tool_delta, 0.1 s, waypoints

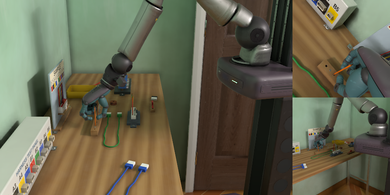R -188 509 1105, 0 100 0, -95 0 -32, 5, tips 18 33 107, 18 62 108, 6 43 74, -10 40 66, -21 39 59. Base. Camera 548, 0 35 94, 100 -1 0

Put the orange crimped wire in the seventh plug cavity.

R505502500500500500495t500505500i501493500m500500500r500500499l501500500 B500500500
